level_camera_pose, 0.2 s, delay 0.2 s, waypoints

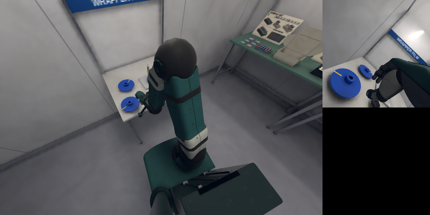R -157 621 479, -27 89 38, -50 -47 73, 29, tips 15 23 124, 21 67 126, 4 67 126. Base. Camera 782, 0 83 55, 100 0 0
R461655370473589538450453573029t500500500i500500500m500500500 B500500500

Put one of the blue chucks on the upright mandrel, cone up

R454675362460577549451436560010t500508499i500494499m500496499 B499500500
